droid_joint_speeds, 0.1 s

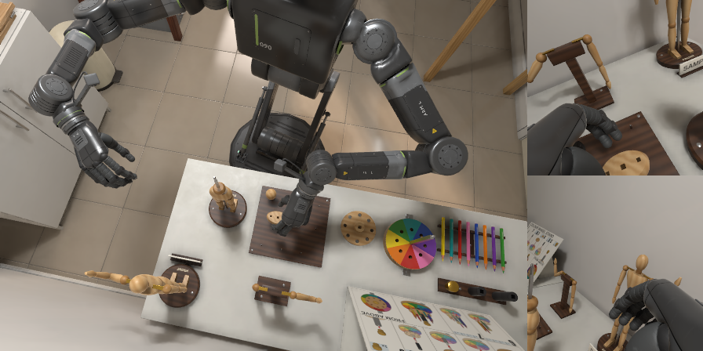R joints 73 54 -57 85 121 -57 -19, 536 -184 313, -6 57 -82, 68 62 38, 50, tips 15 14 125, 21 79 126, 4 80 125, -12 80 122, -27 82 109. L joints 50 58 -69 125 29 -66 92, 440 179 91, 8 -33 -94, -97 -25 0, 55, tips 15 -12 125, 24 -82 126, 6 -82 126, -9 -40 66, -21 -39 59. Torso joints 321. Base. Camera 645 222 1033, -30 -14 -94, -43 90 0

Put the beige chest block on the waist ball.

[0.00, 0.00, 0.00, 0.00, 0.00, 0.00, 0.00, 0.48, 0.000, 0.000, 0.000, 0.000, 0.000, 0.000, 0.000, 0.000, 0.000, 0.000, 0.000, 0.000, 0.000, 0.000, 0.000, -0.09, -0.07, -0.04, -0.09, -0.13, 0.07, 0.03, 0.42, 0.000, 0.000, 0.000, 0.000, 0.000, 0.000, 0.000, 0.000, 0.000, 0.000, 0.000, 0.000, 0.000, 0.000, 0.000, 0.000, 0.000, 0.000, 0.00]
